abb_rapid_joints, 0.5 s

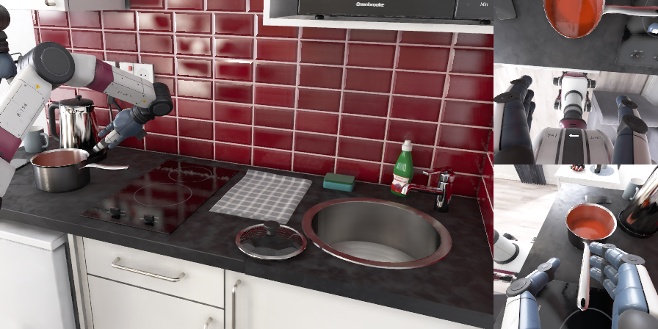R joints 145 -6 -27 75 67 -98 -49, 624 -165 172, -10 78 -61, 98 20 9, 45, tips 0 -34 145, 23 29 146, 0 29 146, -23 29 146. L joints 157 13 72 86 -38 -93 156, 460 11 296, 0 0 -100, 0 -100 0, 126, tips 0 76 145, 23 -74 147, 0 -74 147, -23 -74 147. Torso joints 148. Camera -440 -1010 587, 88 32 -35, 35 -94 2
T_ROB_R: MoveAbsJ [145.4,-5.6,-27.4,75.4,67.0,-98.3,-48.7], vmax, fine, tool0;
T_ROB_R: g_MoveTo 45.0;
T_ROB_R: Set_thumb [0.0,-33.6,144.8];
T_ROB_R: Set_index [23.0,29.1,146.4];
T_ROB_R: Set_middle [0.0,29.1,146.4];
T_ROB_R: Set_ring [-23.0,29.1,146.4];
T_ROB_L: MoveAbsJ [157.4,13.2,72.5,86.4,-37.9,-92.8,156.0], vmax, fine, tool0;
T_ROB_L: g_MoveTo 126.1;
T_ROB_L: Set_thumb [0.0,75.7,144.9];
T_ROB_L: Set_index [23.0,-74.0,146.6];
T_ROB_L: Set_middle [0.0,-74.0,146.6];
T_ROB_L: Set_ring [-23.0,-74.0,146.6];
Set_torso [147.5];

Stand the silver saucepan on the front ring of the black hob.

T_ROB_R: MoveAbsJ [143.3,-7.7,-23.7,81.8,77.9,-91.5,-43.1], vmax, fine, tool0;
T_ROB_R: g_MoveTo 46.3;
T_ROB_R: Set_thumb [0.0,-33.1,144.7];
T_ROB_R: Set_index [23.0,30.4,146.6];
T_ROB_R: Set_middle [0.0,30.4,146.6];
T_ROB_R: Set_ring [-23.0,30.4,146.6];
T_ROB_L: MoveAbsJ [158.3,13.3,72.9,86.4,-37.6,-93.3,156.3], vmax, fine, tool0;
Set_torso [143.8];
